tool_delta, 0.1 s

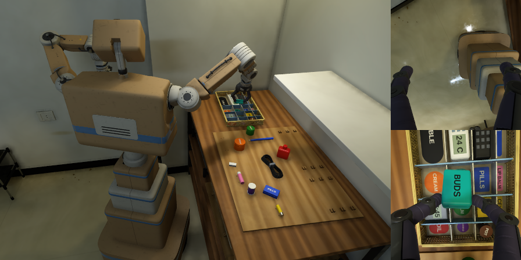R 276 770 1325, -6 94 34, 100 6 2, 39, tips 0 -27 146, 0 29 146. L -507 717 1299, 0 100 0, 98 0 -20, 126, tips 0 75 146, 0 -74 147. Base. Camera 882, 1 60 80, 100 -1 0

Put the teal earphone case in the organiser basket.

R508506514498503490485t500520493i500470489 L500500500 B500500500
